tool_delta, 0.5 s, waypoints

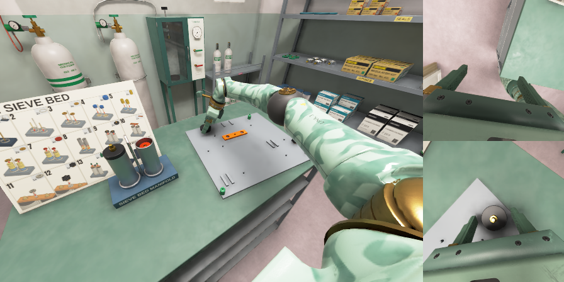R -29 426 615, -39 92 4, 12 0 99, 74. L -514 227 -52, 0 100 0, 83 0 56, 110. Base. Head -34 40. Camera 459, 0 65 76, 100 0 0

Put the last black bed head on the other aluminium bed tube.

R500500499500500500446 L500500500 B500500500 E501500
